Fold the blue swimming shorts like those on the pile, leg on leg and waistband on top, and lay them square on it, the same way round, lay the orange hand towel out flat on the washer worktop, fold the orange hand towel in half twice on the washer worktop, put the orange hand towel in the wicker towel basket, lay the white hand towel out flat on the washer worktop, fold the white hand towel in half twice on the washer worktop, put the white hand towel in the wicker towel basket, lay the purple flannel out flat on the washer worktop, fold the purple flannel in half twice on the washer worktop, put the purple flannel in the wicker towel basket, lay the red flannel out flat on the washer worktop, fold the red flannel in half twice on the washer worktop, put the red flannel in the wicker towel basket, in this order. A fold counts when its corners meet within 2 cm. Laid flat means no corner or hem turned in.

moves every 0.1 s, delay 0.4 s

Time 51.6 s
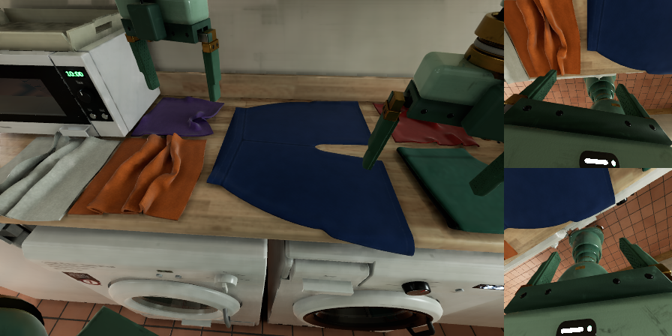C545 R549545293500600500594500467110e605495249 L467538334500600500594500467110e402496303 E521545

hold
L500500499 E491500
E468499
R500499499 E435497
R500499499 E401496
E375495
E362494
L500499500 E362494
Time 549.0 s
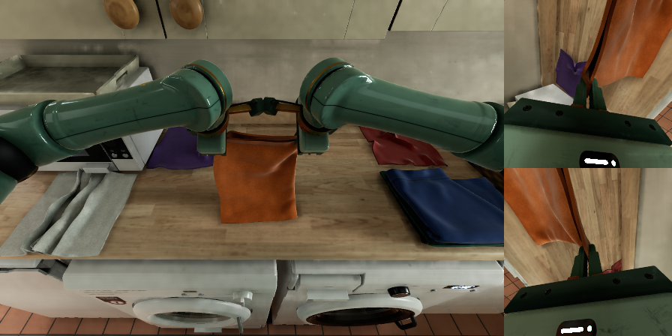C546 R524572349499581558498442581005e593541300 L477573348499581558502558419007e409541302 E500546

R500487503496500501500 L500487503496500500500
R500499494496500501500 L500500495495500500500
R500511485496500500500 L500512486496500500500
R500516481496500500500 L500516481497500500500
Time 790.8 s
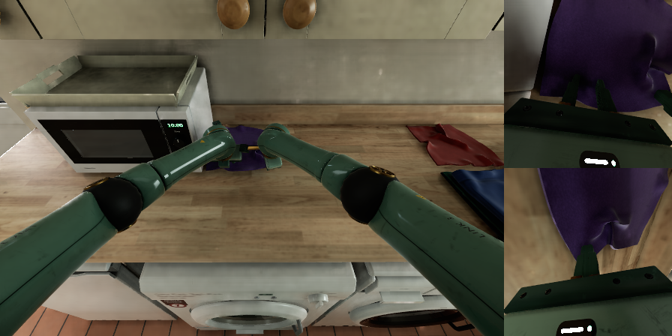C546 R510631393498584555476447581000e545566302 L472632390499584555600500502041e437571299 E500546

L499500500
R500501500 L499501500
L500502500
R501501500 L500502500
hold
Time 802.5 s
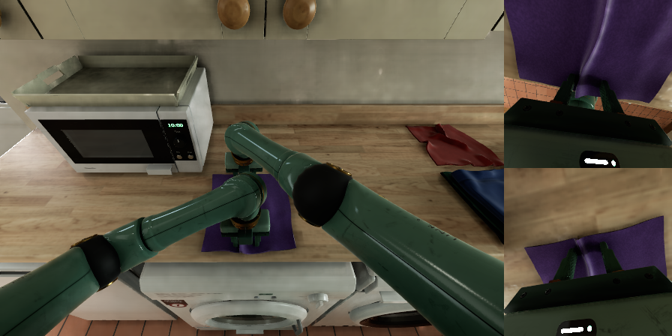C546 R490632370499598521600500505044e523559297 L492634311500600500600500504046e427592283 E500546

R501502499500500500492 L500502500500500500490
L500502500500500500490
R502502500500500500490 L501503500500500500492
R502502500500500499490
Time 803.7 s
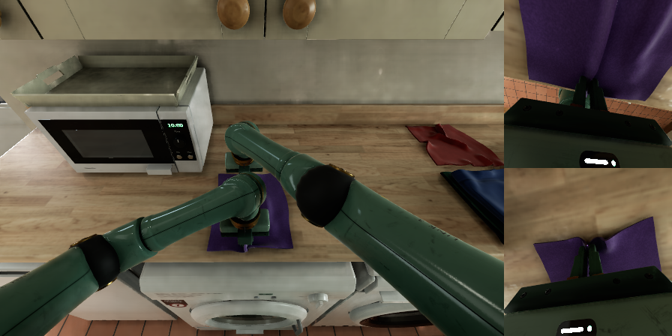C546 R490632370499598521600499505006e525560297 L492634311500600500600500504009e427592283 E500546

L500503499
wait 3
L500502500
hold
hold
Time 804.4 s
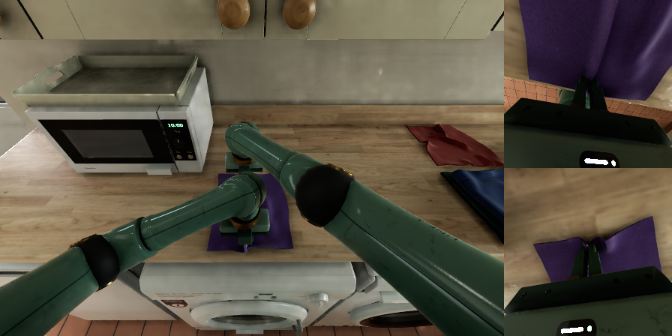C546 R490632370500598521600499505005e524560297 L492634311500600500600500504009e427592283 E500546

L500503499
hold
hold
hold
L500502500
hold
hold
L500503499
hold
hold
hold
hold
L500502500
hold
hold
L500503499
hold
hold
hold
hold
hold
L500502500
hold
hold
L500503499
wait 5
L500502500
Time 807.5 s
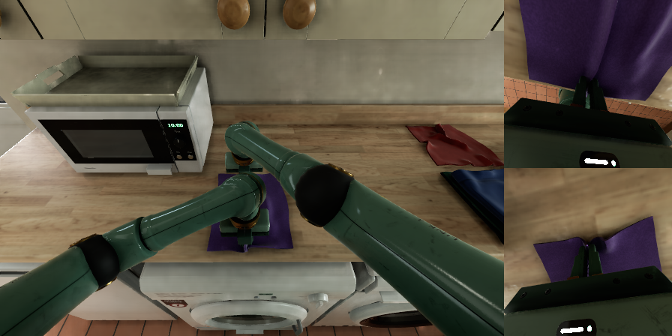C546 R490632370500598521600499505005e524560297 L492634311500600500600500504009e427592283 E500546

hold
hold
L500503499
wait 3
Re489494497 L500502499499500497500
L500502500499500493500
L500501500500500491500
L501501500500500492507
L502501500500500495500
R501503500500500500500 L503501500500500498511
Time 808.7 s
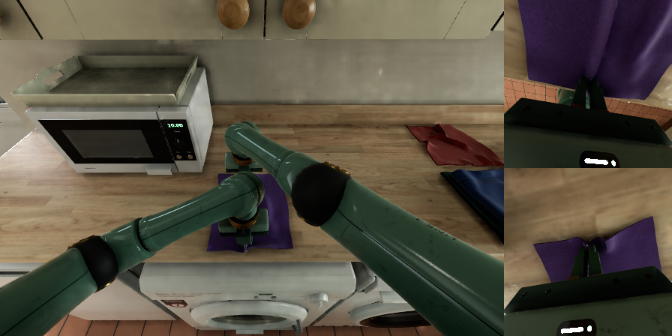C546 R490632370500598520600500505005e521558297 L492634311505600499600495504008e425593282 E500546

L504501500
L504501500500500500506
L504501500
L504501500
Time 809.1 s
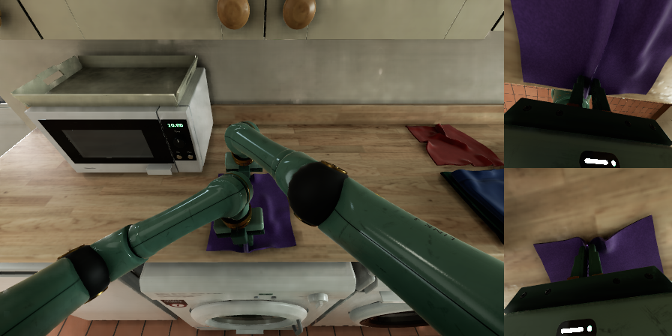C546 R490632370500598521600499505005e521558296 L493634311513599500599487504021e423595279 E500546

hold
hold
hold
Le505507494
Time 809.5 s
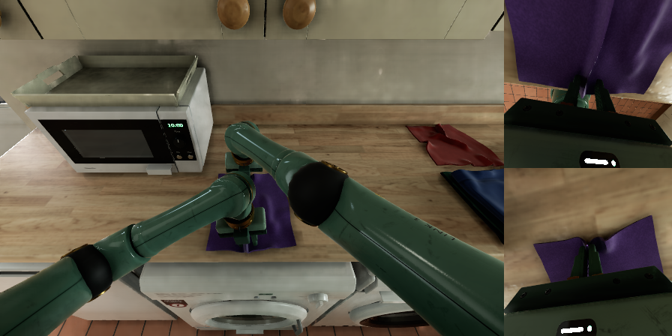C546 R490632370500598521600499505005e521558297 L494633311512599500599488504027e424594280 E500546

Re501502500 Le513516484
Le520521477
Re503503501 Le524521474
L500501500500500500505e526519473
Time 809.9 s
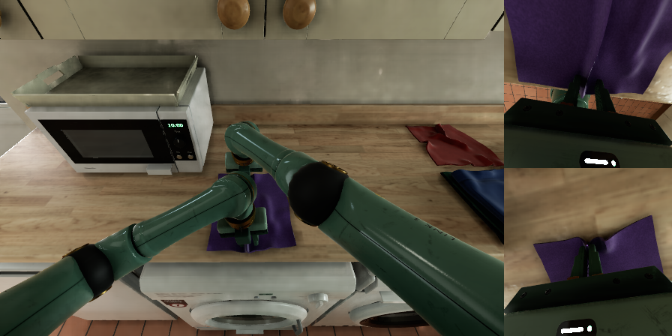C546 R490632370500598520600499505005e521557296 L494633311512599500599488504027e425595279 E500546

Re503503501 L501501500500500501500e521511482
L502501500500500502500e510502496
L503502500500500504500e502496507
Re502504500 L502502500500500506500e500493512
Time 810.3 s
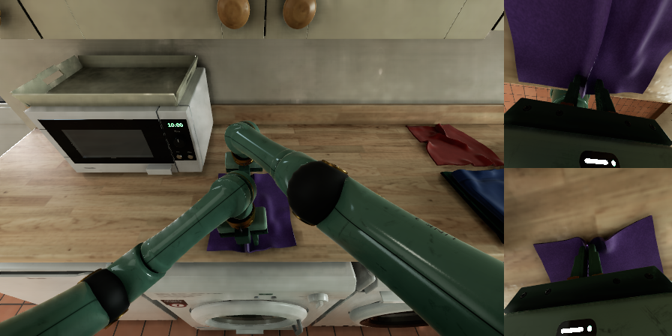C546 R490632370500598520600499505005e521557296 L494633311513599500599487504029e435603269 E500546

L501502500500500506500
L501502500500500505500
L500502500500500504500
L499502500499500503500
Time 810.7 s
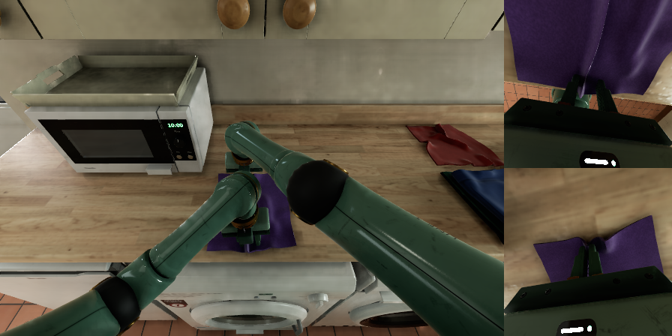C546 R490632370500598521600499505005e521557297 L495634311507600500600493504032e437603270 E500546

L500502500499500502500
L500502500500500501500
hold
hold
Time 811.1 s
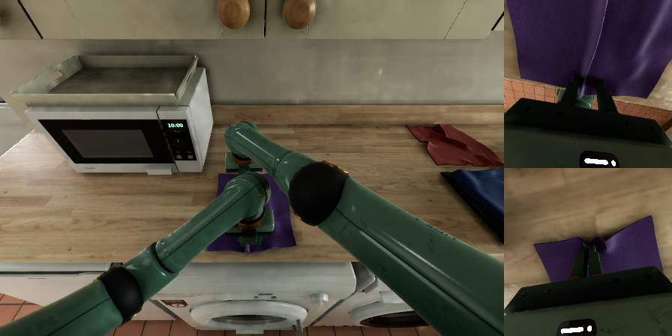C546 R490632370500598521600499505005e521558297 L495634311501600500600499504032e438601272 E500546

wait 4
L500503500
hold
L499502500500500500493
L498502500
L497502500499500500493
L496502500
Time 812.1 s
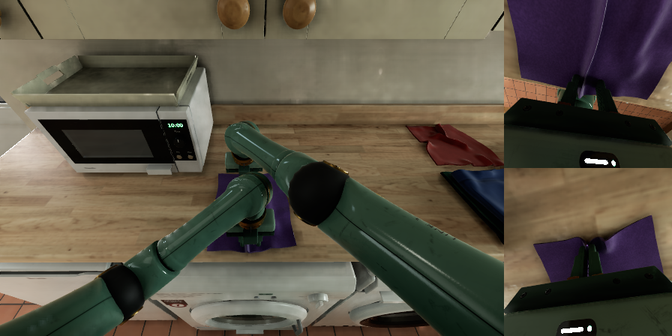C546 R490632370500598521600499505005e521558297 L495634312500600500600500504032e438601273 E500546

L496502500500500500493
hold
L497503500500500501493
L495503500500500501493
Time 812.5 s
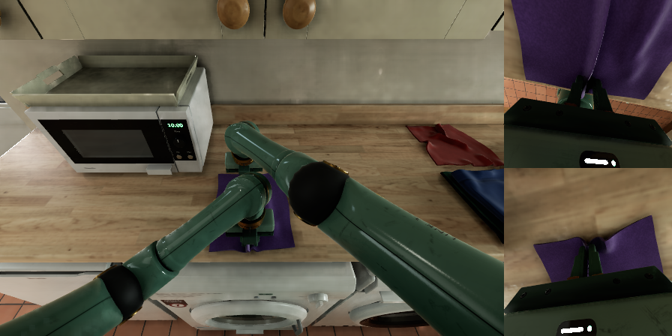C546 R490632370500598521600499505005e521558297 L494634311500600499600500504020e438601273 E500546

L495502500
L496502499
hold
L499503500
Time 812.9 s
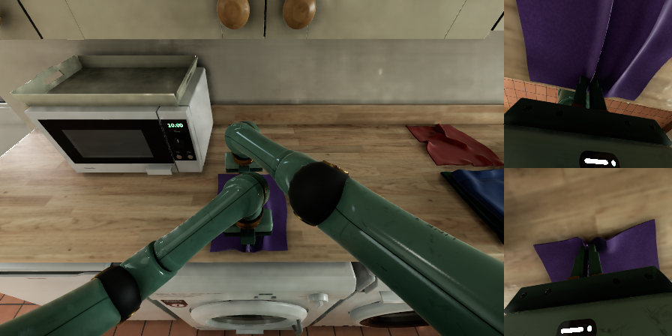C546 R490632370500598521600499505005e521558297 L493634311500600500600500504007e436601273 E500546

hold
hold
R500495501499500500500e515508504 L499494500
R500485501e525513508 L499484500e488487518
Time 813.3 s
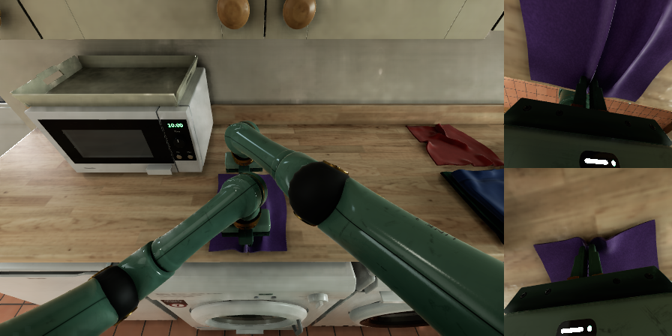C546 R490632370500598521600499505005e521558297 L492634311500600500600500504007e436601273 E500546

R500476500 L499475499500500499500e480475530
R499469498 L498469497e477466535
R495468494 L495467492e477462535
R493468491501501501500 L493467489e477459532
R491469488502501500500 L491469487499501500500e478458527
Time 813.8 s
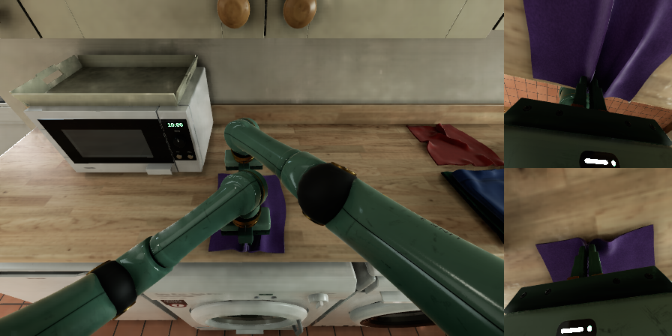C546 R490628370500598520600499505005e529561299 L492629311500600500600500504007e431595279 E500546

R489469486 L489469486e480461521
R487470485501501500500 L488470485e483468514
R487472486 L487472485
R488476487501500500500 L488476486499501500500
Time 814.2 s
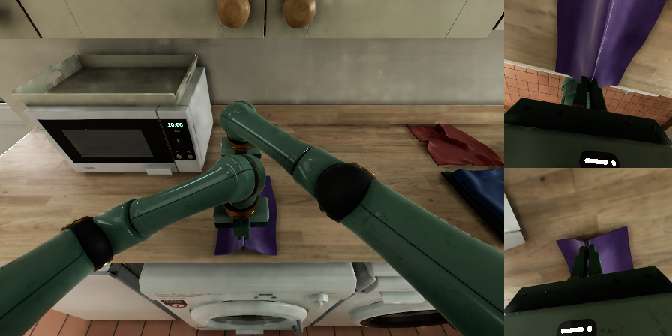C546 R488614367499598521600500504005e536563300 L490616308500600501600500504007e421579292 E500546

R488480488501500500500 L489480487e487473508
R490485490 L491485490
R493489493 L494490493
R497494496 L497495496
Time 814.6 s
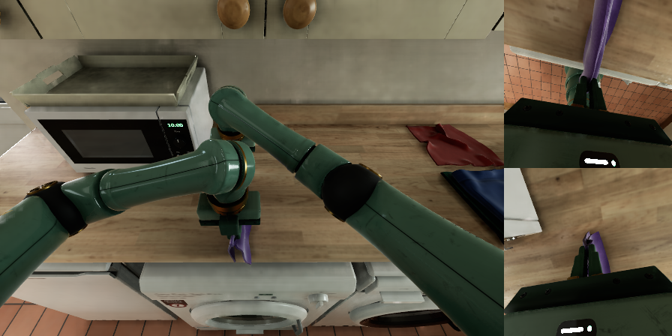C546 R483603361499597523600500503005e536563301 L485604302500600501600500504007e414567297 E500546

R499497499 L499498498
hold
hold
hold
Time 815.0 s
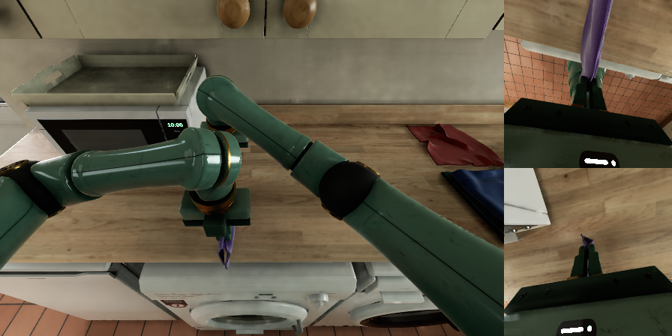C546 R480597358500597524600500503005e535562301 L482599299501600500600499503007e411561299 E500546

R500500499
hold
hold
hold
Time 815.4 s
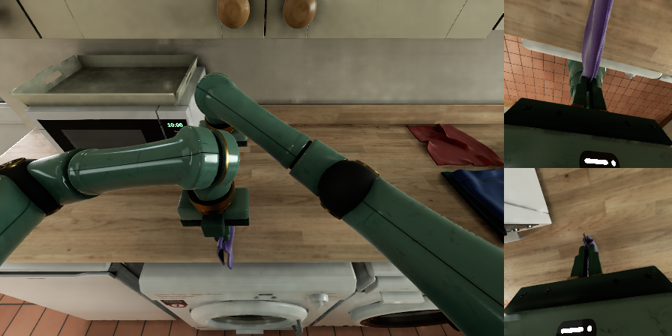C546 R480596357500597524600500503005e534561301 L481598298500600500600500503007e411560299 E500546

hold
hold
hold
hold
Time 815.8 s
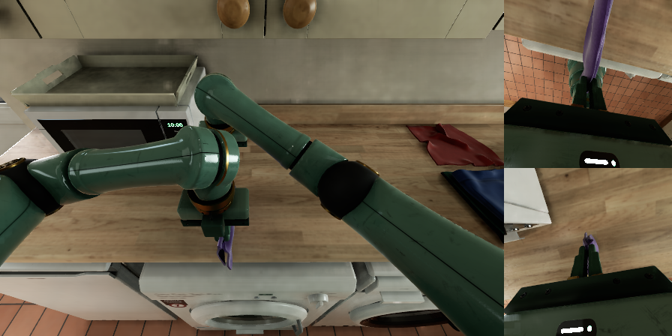C546 R480596357500597524600500503005e534562301 L481598298500600500600500503007e411560299 E500546

hold
hold
hold
hold
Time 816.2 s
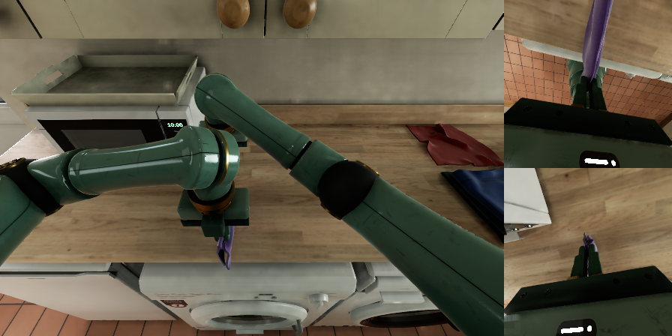C546 R480597357500597524600500503005e534562301 L481598298500600500600500503007e411560299 E500546

hold
hold
hold
hold
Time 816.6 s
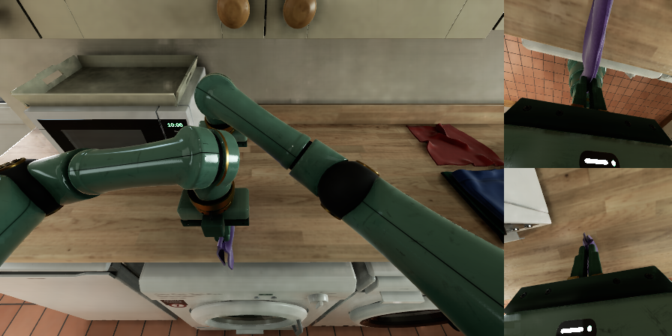C546 R480597357500597524600500503005e534562301 L481598298500600500600500503007e411560299 E500546

hold
hold
hold
hold
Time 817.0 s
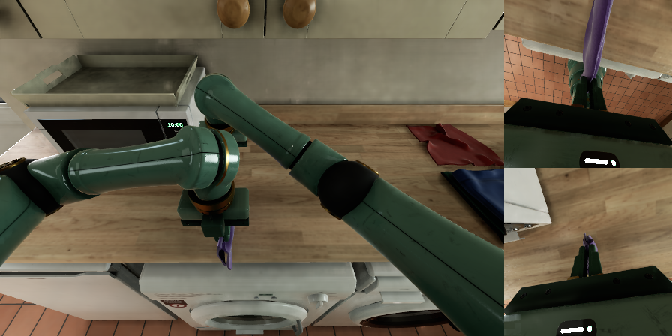C546 R480597357500597524600500503005e534562301 L481598298500600500600500503007e411560299 E500546

hold
L501500499
R505500499501501502500 L506500499499500502500
R510502499501501503500 L512501499499501503500
R517504499500500504500 L518503499500501504500
R520506498500500506500 L521506498500500506500
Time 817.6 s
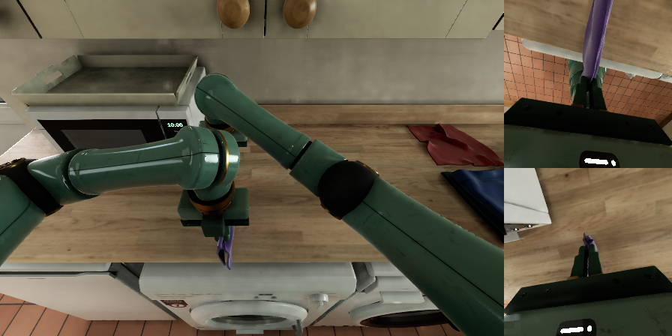C546 R480597357500597524600500503005e534562301 L481598298500600500600500503007e411560299 E500546

R520509499499500507500 L521508499500500507500
R520511500498499507500 L520510499500500507500e530491507
R519512500498499507500 L519512499500500506500e529493505
R519512500499499507500 L519512499500500506500e529499502
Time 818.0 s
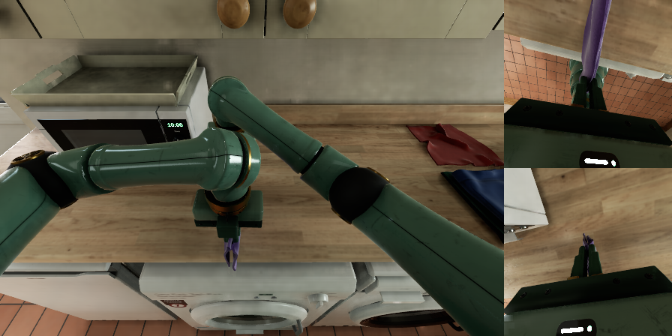C546 R486598357494597525600506503005e543567301 L488600298494600499600506502007e421557302 E500546

R518514500499499506500 L518513500500500506500e528502500
R518514501499500506500 L518514499500500505500e527503499
R517515500499500506500 L517515499500500505500e527505497
R516516500499499507500 L517515499500500506500e527506496
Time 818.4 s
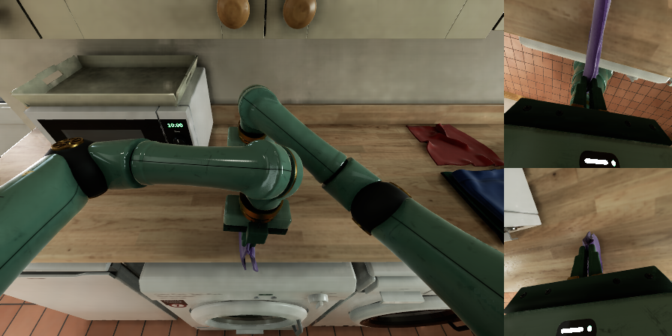C546 R493603357485596522599514504005e551572299 L495605298485599499599515502007e430555304 E500546

R516516500499499507500 L517515499500500506500
R517516500499500506500 L516516499500500505500
R517515500500500505500 L516515499500500504500
R516516500500499505500 L516516499500501504500
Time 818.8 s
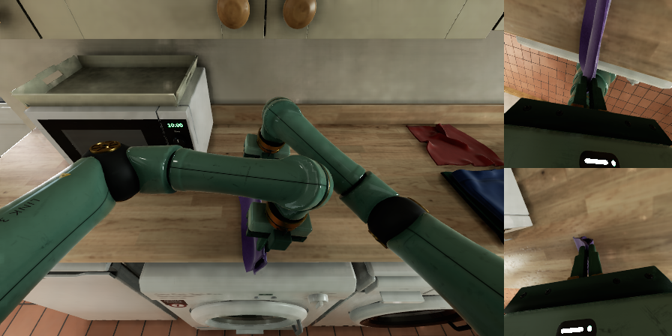C546 R502610357475595521597524505005e562580295 L504612299475597498597525502007e446557304 E500546

R516516499500499504500 L517516499500501504500
R516516500500500504500 L517516499500500504500
R516516500500500504500 L516516499500500503500e523513486
R516517499500500504500 L515516499500500503500e522514485
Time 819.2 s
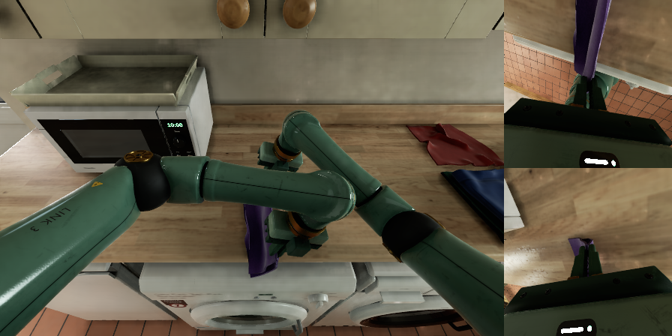C546 R509617357468593519595532506005e568585291 L511618299468595498595532502007e457560301 E500546

R514515500501500504500 L514515499500500503500
R512513500501500503500 L512513499501500502500
R508509500500500502500 L509510499501500502500
R505506499500500502500 L506507499e509509490
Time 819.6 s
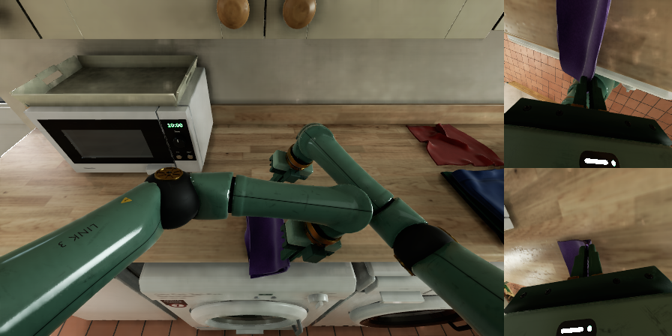C546 R516624358462591519593537506005e573588287 L518626299462592498592538502007e467564295 E500546

R503503499
hold
L500500500
hold
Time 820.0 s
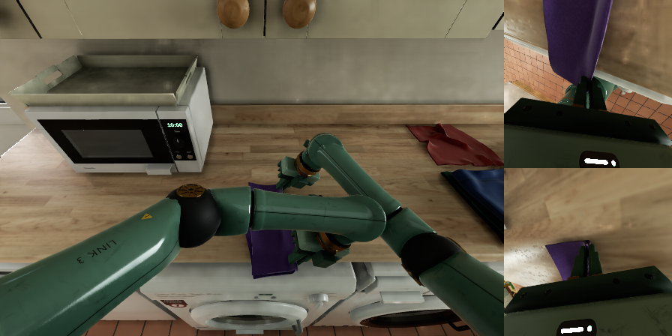C546 R520629358459589519591540506005e576590284 L522630299459591499591541502007e474567290 E500546

hold
hold
hold
R503499500500500500524 L503499499500500497522
